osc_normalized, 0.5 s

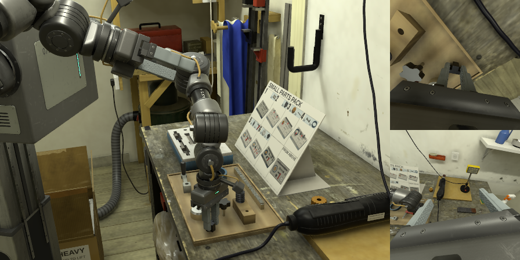R 515 -238 534, 82 37 -43, 53 -78 34, 110. L 517 -2 37, 1 0 -100, -44 -90 0, 25. Camera 729 -967 722, -23 90 -38, 97 23 -4

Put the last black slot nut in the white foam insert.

[0.000, 0.000, 0.000, 0.000, 0.000, 0.000, -1.00, -0.075, 0.159, 0.372, -0.081, -0.131, 0.084, 1.00]
